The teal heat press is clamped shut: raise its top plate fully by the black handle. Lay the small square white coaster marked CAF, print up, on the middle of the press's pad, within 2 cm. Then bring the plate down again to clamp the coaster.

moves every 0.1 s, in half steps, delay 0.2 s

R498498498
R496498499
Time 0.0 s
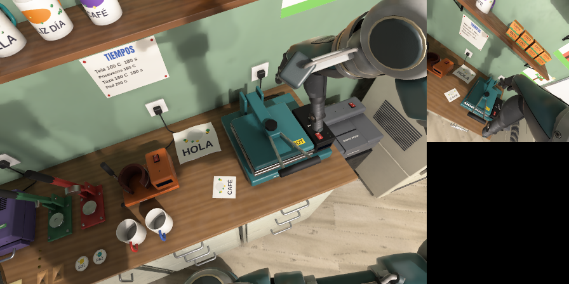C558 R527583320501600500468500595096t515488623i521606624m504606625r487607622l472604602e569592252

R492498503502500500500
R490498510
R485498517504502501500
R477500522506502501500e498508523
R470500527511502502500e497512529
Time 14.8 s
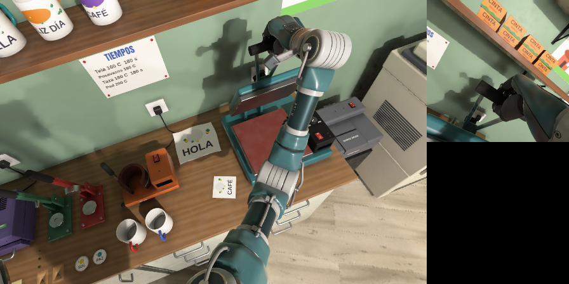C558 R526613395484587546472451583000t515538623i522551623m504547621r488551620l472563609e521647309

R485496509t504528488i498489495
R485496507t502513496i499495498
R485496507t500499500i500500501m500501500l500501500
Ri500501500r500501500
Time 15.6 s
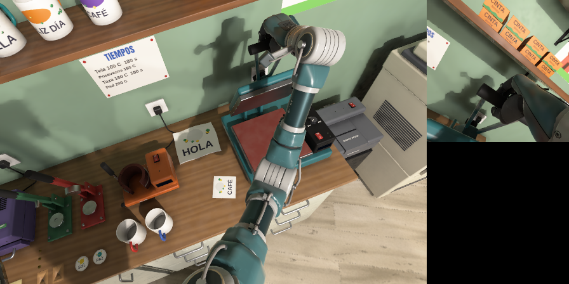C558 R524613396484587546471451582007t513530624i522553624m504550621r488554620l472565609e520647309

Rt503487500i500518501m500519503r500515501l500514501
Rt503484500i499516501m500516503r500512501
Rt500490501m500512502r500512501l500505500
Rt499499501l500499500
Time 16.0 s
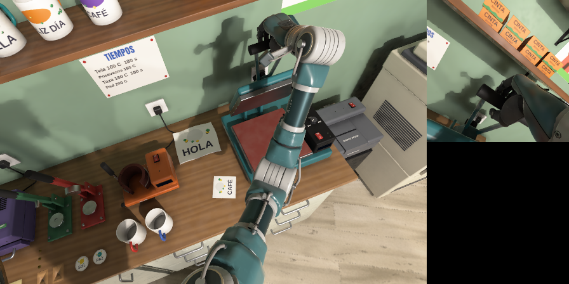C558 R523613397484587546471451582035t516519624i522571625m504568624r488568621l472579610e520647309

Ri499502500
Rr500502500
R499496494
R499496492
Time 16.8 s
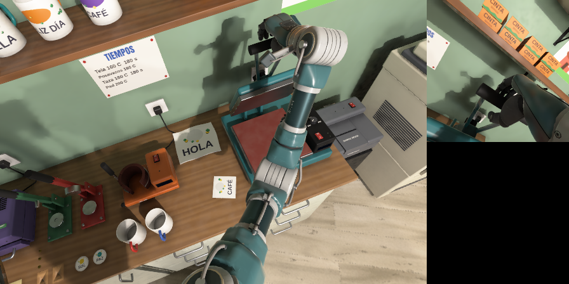C558 R524612396484587546471451582042t515518625i521575625m504575626r488576621l472578610e521647309

R497498496502500500500e519500491
Re541498479
R499496496e554492473
Re556486470
R500488488505502503500e540494475
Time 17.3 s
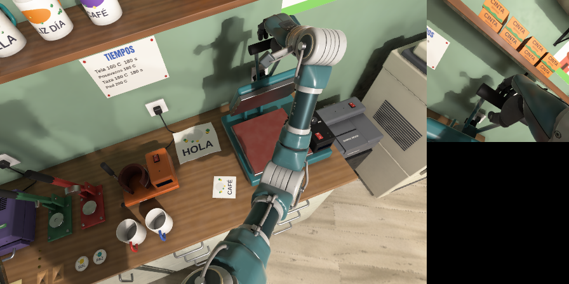C558 R524612396484587547471451582042t515518625i521575625m504575626r488576621l472578610e528646305

R502474475511506506500
R501462459519508507500
R498456441523508506500e507534470
R489468421528510507500e501556457
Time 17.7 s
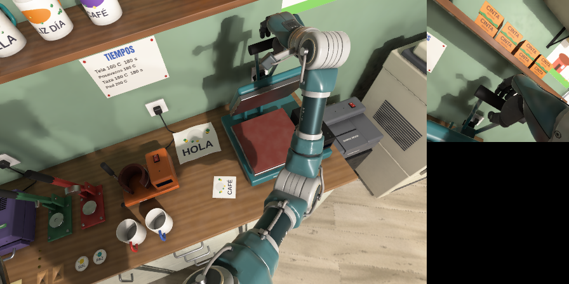C558 R525608392483582554475443579042t515518625i521575625m504575626r488576621l472578610e533648300

R477488402532510509500e479582447
R466516396532510509500
R459538400532508507500
R454560410527506505500
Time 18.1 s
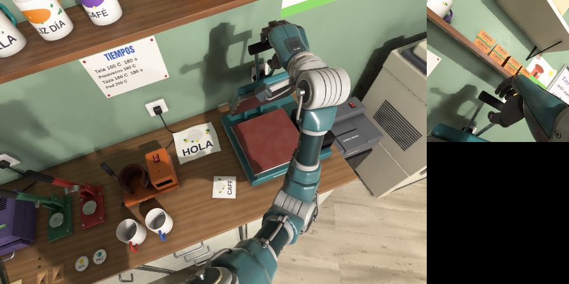C558 R520604374483567572484426565042t515518625i521575625m504575626r488576621l472578610e529664290

R454572421525506506500
R455582428523502506500e402588375
R456588434521500505500e409570357
R457592440519496505500e417548348
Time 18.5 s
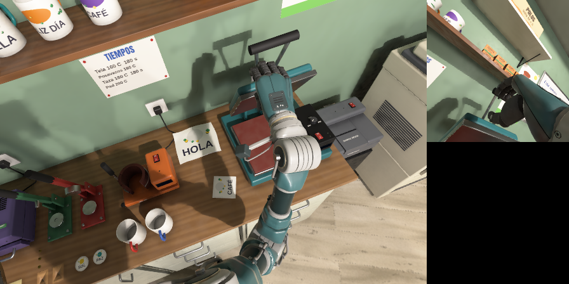C558 R511617357483550585490413549042t515518625i521575625m504575626r488576621l472578610e509686268

R458594446519492505500e440524338
R460594456517492505500e496498332
R465592463515492508500e542478345
R470594469511492506500e532472379
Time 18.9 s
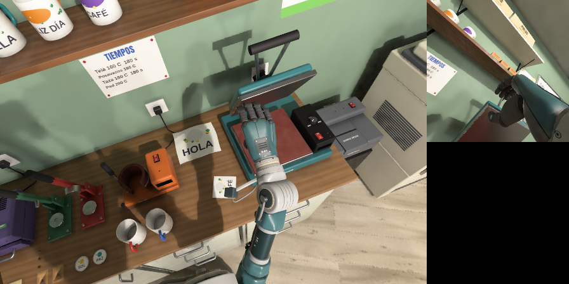C558 R501636346478537590491407536042t515518625i521575625m504575626r488576621l472578610e497692233

R469600473505496507500e480482418
R461602476e448490442
R458602481496498501500e460488454
R463598486485502496500e505482457
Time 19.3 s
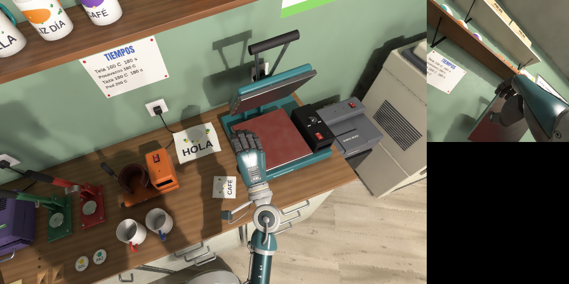C558 R494657340473530591495405530042t515518625i521575625m504575626r488576621l472578610e495688213

R470590491473504495500e568474460
R475580496464506494500e626464475
R480566501462506492500e673448505
R480554503464508492500e692436544
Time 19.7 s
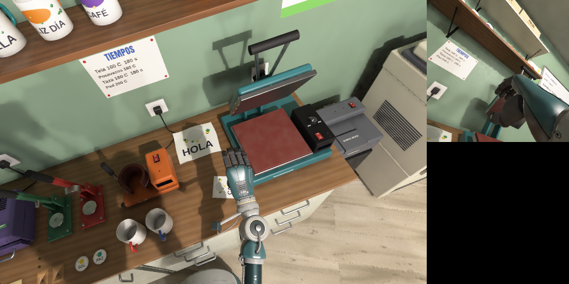C558 R488677338476546585494412546042t515518625i521575625m504575626r488576621l472578610e505682205

R481552505462508492500e673434576
R483544507462508494500
R483544507461508495500
R485542509461508495500
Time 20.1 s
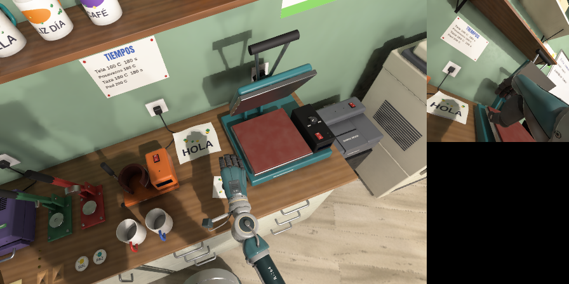C558 R485690339483569571493428569042t515518625i521575625m504575626r488576621l472578610e540670218

R488538510461506495500
R490536512461506497500
R492536512461506499500
R492534512461508499500
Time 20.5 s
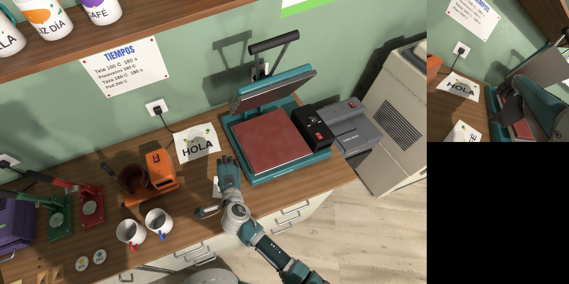C558 R483699340489587549495450587042t515518625i521575625m504575626r488576621l472578610e550665237

R492532512461508499500
R492532514462506500500
R494532513462506500500
R494530515464506502500e490494561
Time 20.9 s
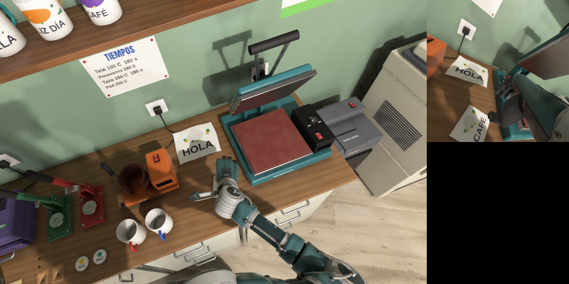C558 R482707342491597523500477597042t515518625i521575625m504575626r488576621l472578610e550664253

R496528515466506502500
R498524513468506501500
R498522511472504503500
R497514507480504503500
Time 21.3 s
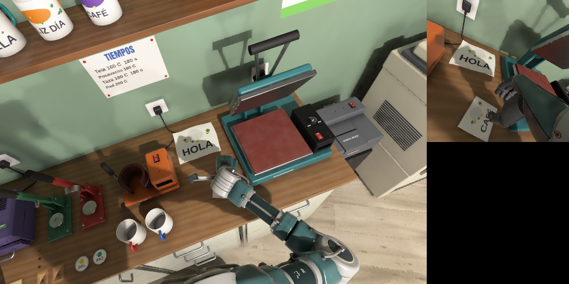C558 R482714345491600498505503600042t515518625i521575625m504575626r488576621l472578610e546664264

R498506502490502502500
hold
hold
R495520505
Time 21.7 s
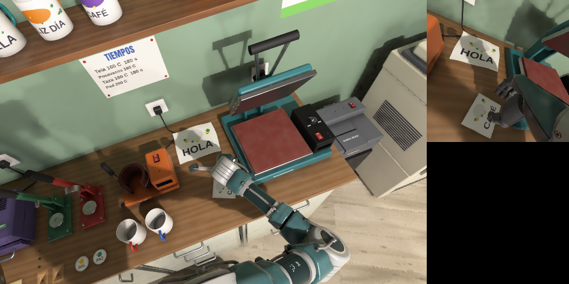C558 R482716345490599488506513599042t515518625i521575625m504575626r488576621l472578610e544664268

R490544514500498500500
R488558514
R490558512502498500500
R495550505
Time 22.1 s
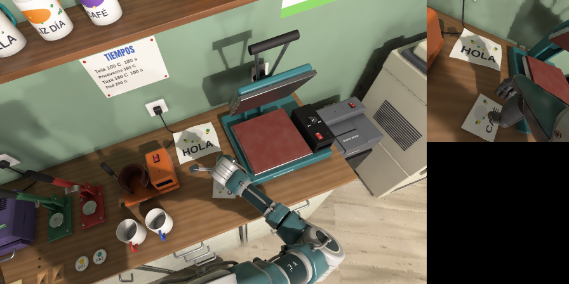C558 R480724348490599488505513599042t515518625i521575625m504575626r488576621l472578610e541668268

R498538500
R500520498
hold
hold
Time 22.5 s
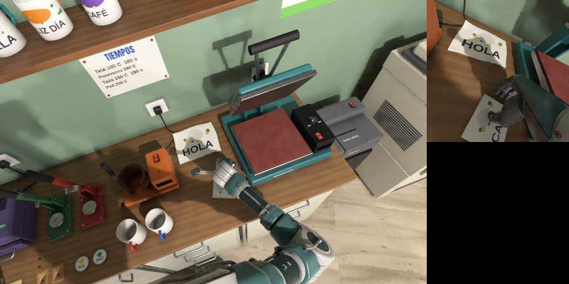C558 R480733349490599488505512599042t515518625i521575625m504575626r488576621l472578610e538671267

R497500496
hold
R498504498
R500508498
R500510498
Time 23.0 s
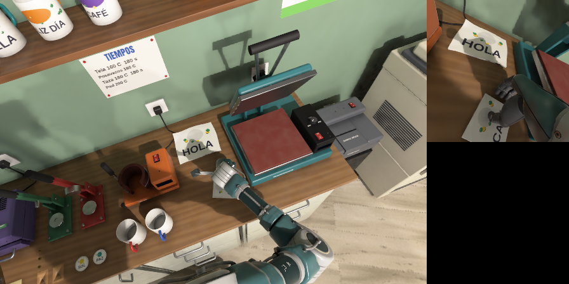C558 R480733349490599488505512599042t515518625i521575625m504575626r488576621l472578610e537671267

R500498498
R499498496m500502501
Rm500502500
hold
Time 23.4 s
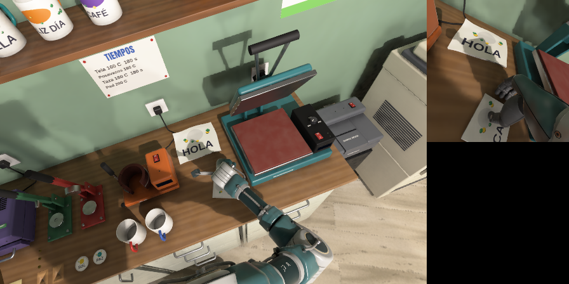C558 R480733349490599489505512599042t515518625i521575625m504574625r488576621l472578610e537671267

hold
Rm499502501
hold
R500498488
R502498475
R503500461
R502500451
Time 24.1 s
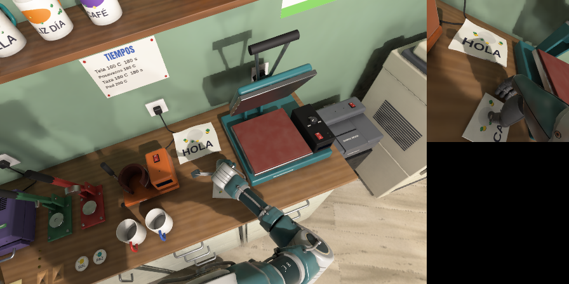C558 R480733347490599489505512599043t515518625i521575625m503576625r488576621l472578610e538671266

R504500442
R505500436m501499500
R505500432
R505500432
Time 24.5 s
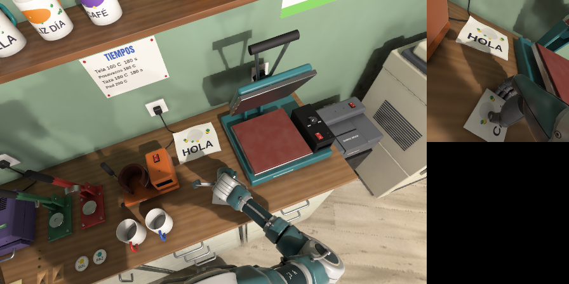C558 R481733336490599489505512599043t515518625i521575625m504577626r488576621l472578610e543669258

R505500432m500499500
R505500432m500499500e524480461
R503500437500500498500e522480464
R504500442e519482466
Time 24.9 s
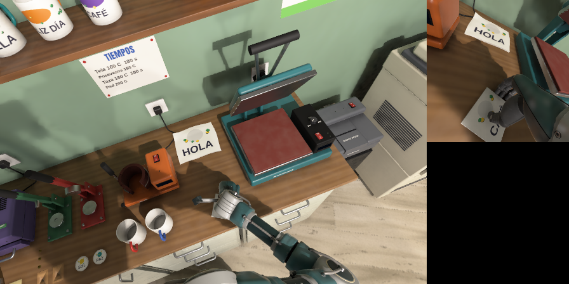C558 R482733321490599489505512599042t515518625i521575625m504576626r488576621l472578610e548666249

R502500451
R501500461
R500500476
hold
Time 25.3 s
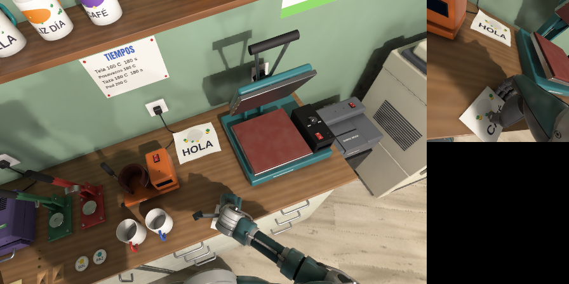C558 R483733311490599489505512599042t515518625i521575625m504575626r488576621l472578610e551663242

hold
hold
hold
hold
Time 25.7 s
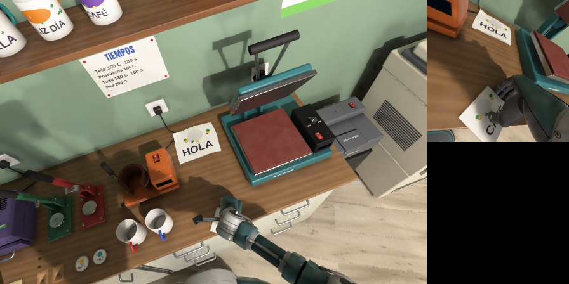C558 R483733310490599488505512599042t515518625i521575625m504575625r488576621l472578610e551663241

R498502500i500500501
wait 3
R500488490t500504500i500495500m500497500r500497500l500498500
R501476482504498501500t500506499i500496499m500499500r500495500l500494500
R504476477515494504500t501516497i500491498m500495499
R506484477525490504500t502526493i500486497m500492498
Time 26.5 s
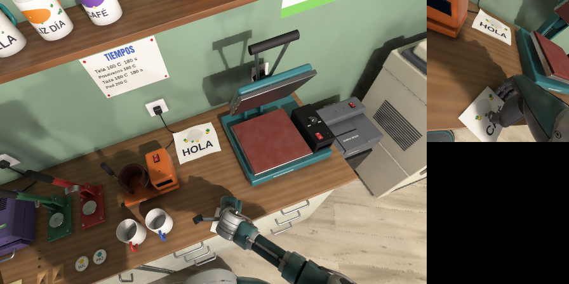C558 R483732309490599489505512599038t515520625i521573626m504573625r488574621l472577610e552662240

R507492470531486505500t499500500i500500501m500499500
R507494468534484506500t499490503m500501501
R508496466534484506500
R508496466536486506500t500494501e476484393
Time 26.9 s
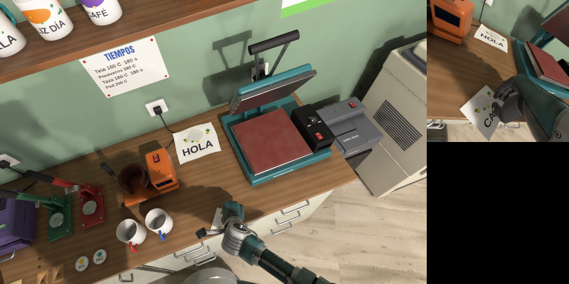C558 R484729304487599506496493600018t516534622i521565625m504569625r488571621l472572610e554656226

R508498466536486506500t500498500
R506500466536484506500
R507502468532486507500
R507506468527488505500
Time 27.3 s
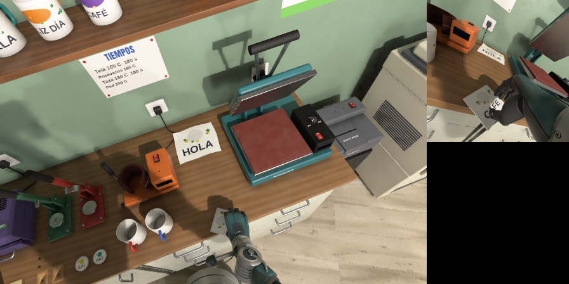C558 R486727298480593529486468594031t515524624i521569626m504570625r488571621l472572610e544655201

R507508470525488506500e331534403
R505510469529486505500e348532443
R505508469534484506500e392526476
R505510471536484508500e445520497
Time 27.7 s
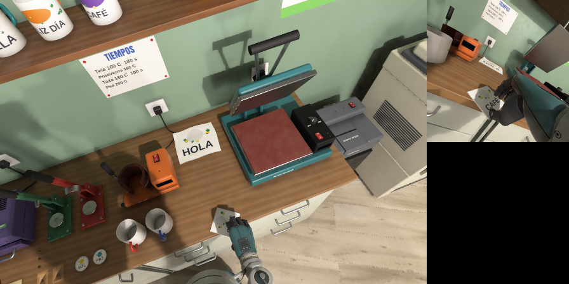C558 R487728292472585545479449583031t515524625i521569626m504570625r488571621l472572610e511661180

R505512473536484508500e488518514
R506516475536484508500e514520522
R501520480534484508500e526526534
R496526490534484506500e530534548
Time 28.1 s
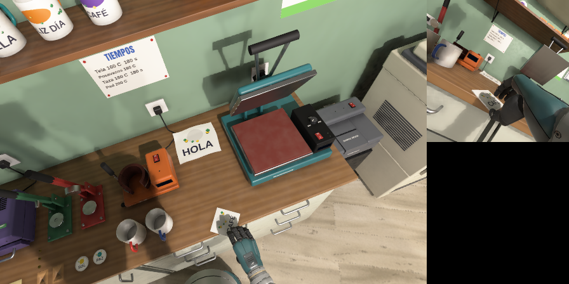C558 R488730286462569562474428564031t515524625i521569626m504570625r488571621l472572610e505665181

R493528509529486505500e534538557
R486528535517490503500e536536559
R480524548506496501500e535528553
R479514546e531516541
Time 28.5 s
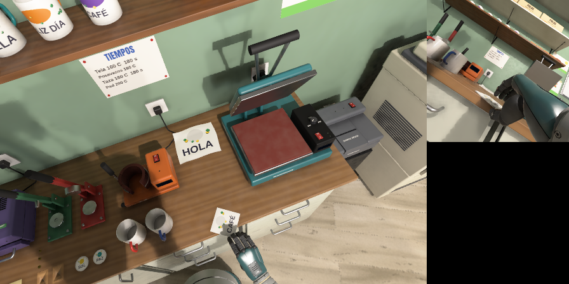C558 R488735286452551572472414543031t515524625i521569626m504570625r488571621l472572610e512672192

R485506533e523508527
hold
R496500503
hold
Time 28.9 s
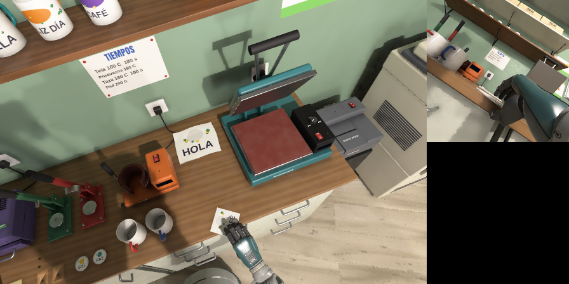C558 R485737294451550572472413541031t515524625i521569626m504570625r488571621l472572610e516674198

R498500500
Rt500505500i500494500m500495500r500496500l500495500
Rt500506500i500493500r500495500
Ri500493500m500495500l500495500
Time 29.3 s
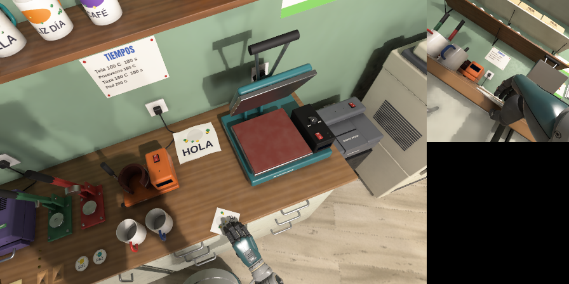C558 R485737294452550572472413541029t515525625i521568626m504569625r488570621l472571610e516674198

Rt500505500i500493500m500495500r500495500l501494500
Rt500504500i500493500m500495500r500495500l501494500
Rt500505500i500493500m500495500r500495500l500494500
Rt500505500i500498499m500494500r500495500l500494500
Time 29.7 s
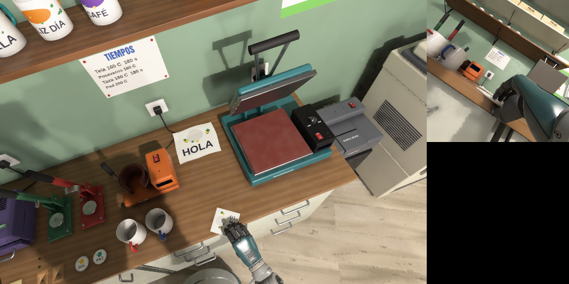C558 R485737294452550572472413541014t515532625i521560626m504562626r488563621l473563610e516674198

Rt500505500m500495500r500495500l500494500
Rt500501500i500497499m500499500r500495500l500493499
Rt500505498i500492498m500498498r500492500
Rt501510497i499490498m500497498
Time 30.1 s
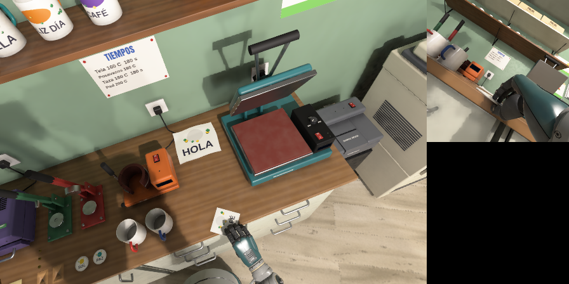C558 R485737294451550572472413541010t515534625i521559626m504559626r488557622l472555609e516674198

Rt501513496i499490497m500496498r500498499
Rr501496498
Rm500498499
Rt501510497i500490497r500497499
hold
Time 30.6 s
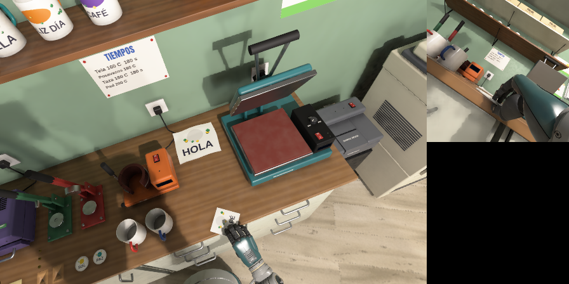C558 R485737294451549572472413540006t515536624i521557626m504558625r487555622l472553609e516675198

hold
R498488502e520488497
R499470504e537476492
R501456506t500509497r501496498e542468487
R501444508m500498500l500499500
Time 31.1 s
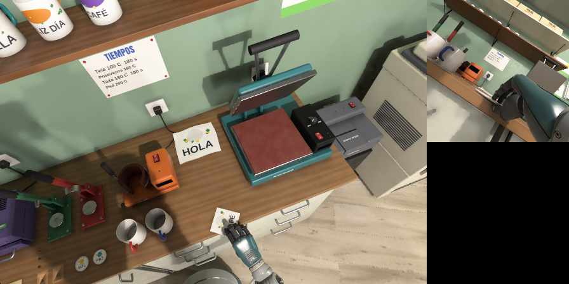C558 R485734295451549572472413541003t516538624i522555626m504557624r487554622l472553609e520672197

R504432513500504498500t500509497
R509424519500510498500t500508498
R515418528498512500500i499492497
R519416539498514500500
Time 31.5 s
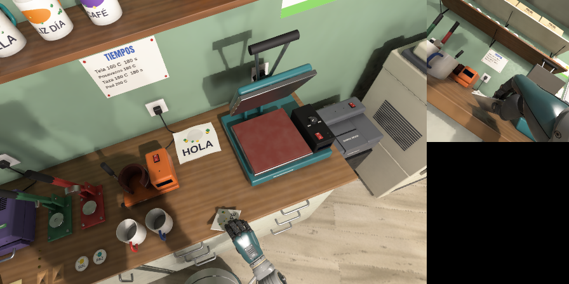C558 R487720297454551573473414543000t516539623i522554626m504555624r488553621l472552609e524665192

R527418550500514500500
R530424556500514500500
R533432563500514500500
R536438567500514500500
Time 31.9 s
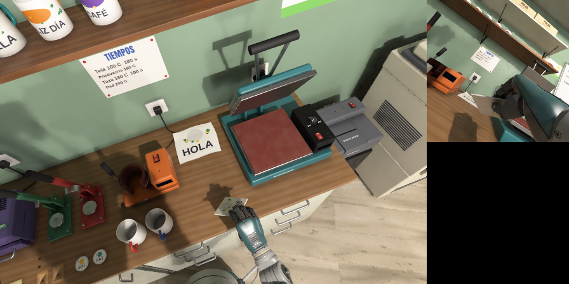C558 R493703307462552576477414546000t515539623i522554626m504555624r488553621l472552609e527661189

R539446573500514500500
R541452576500516500500
R544460580500516498500
R546468579500516498500
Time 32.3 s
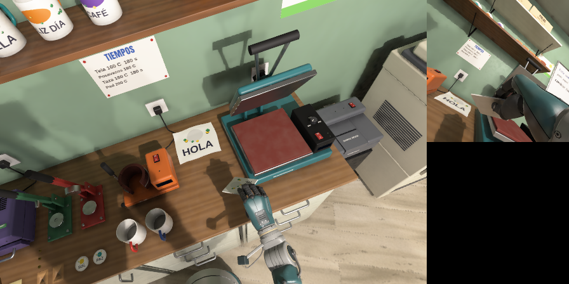C558 R502691322470552580482415549000t515539623i522554626m504555624r488553621l472552609e531663196

R546476581500514500500
R547482583500514500500
R547488585500516498500
R547496585498516498500
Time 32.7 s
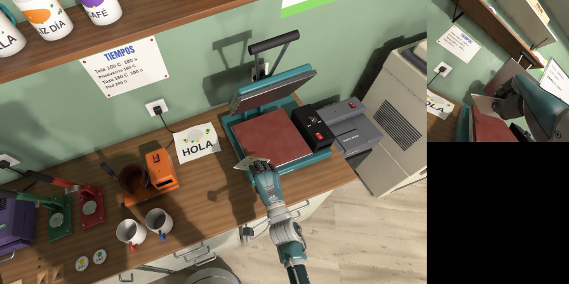C558 R513686340478553582487415551000t515539623i522554626m504555624r488553621l472552609e535669208

R547506583498514500500
R546514581500514500500
R544526578500514498500
R538536571498514498500
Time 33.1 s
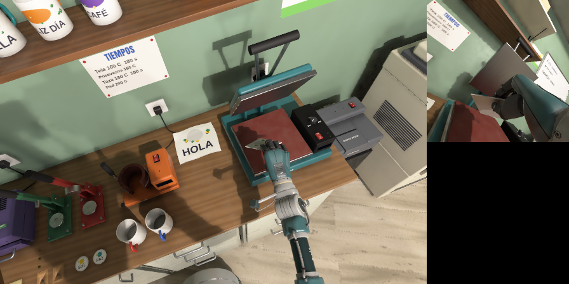C558 R524687359487554583492416553000t515539623i522554626m504555624r488553621l472552609e537674224

R529546554498510500500
R521554537500506500500
R511554516
R500550502
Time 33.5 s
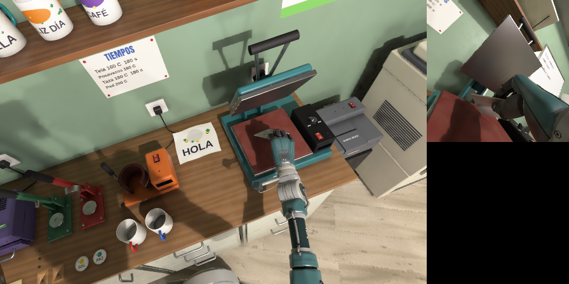C558 R531696371493555584496416554000t515539624i522554626m504555624r488553621l472552609e533679237

R497540496
R497530496
R500516498
hold
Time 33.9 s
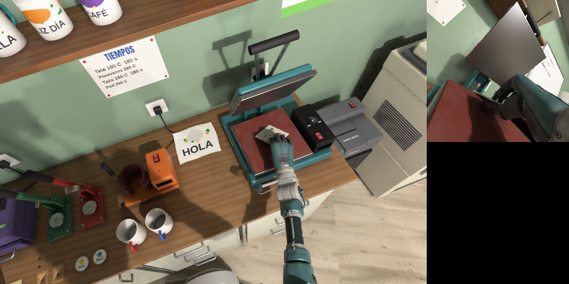C558 R531705372493554584496416554001t515538624i522554626m504555624r488553621l472552609e529681239

R500502498
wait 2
R496502501
R492506503
R490508504
